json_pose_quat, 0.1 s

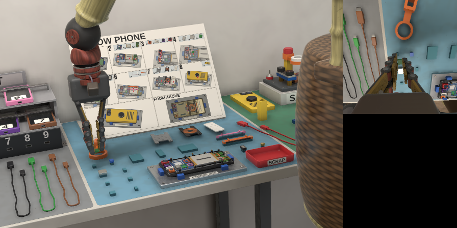R 616 373 866, 1 1 -100, -20 -98 -1, 11. Base. Camera -623 825 1386, 83 -45 -33, -50 -87 -7
{"arm": {"position": [0.616, 0.373, 0.866], "rotation": [0.003, -0.995, 0.102, -0.003], "gripper": 0.011}, "base": [0.000, 0.000, 0.000]}

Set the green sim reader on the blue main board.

{"arm": {"position": [0.590, 0.350, 0.870], "rotation": [0.016, -0.995, 0.102, -0.003], "gripper": 0.009}}
